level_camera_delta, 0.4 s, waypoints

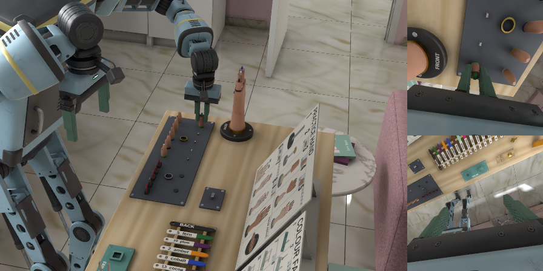R -212 671 1036, 0 100 0, -39 0 -92, 110. L 29 1064 1677, -1 100 0, -98 -1 21, 16. Base. Camera 1100, 2 56 83, 100 -3 0

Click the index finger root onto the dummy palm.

R500500500 L515383515500500500484 B500500500
